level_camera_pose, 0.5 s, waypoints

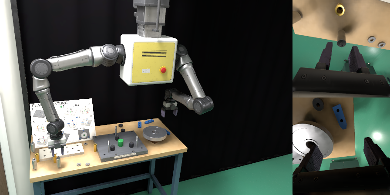R 230 782 1677, 0 100 0, 92 0 40, 94. L -460 846 1189, 0 100 0, 92 0 40, 39. Base. Camera 945, 2 37 93, 100 -7 0
R557696669500600500592500540094 L385711547500600500592500540039 B500500500

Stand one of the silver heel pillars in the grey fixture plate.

L385723547500600500592500540039
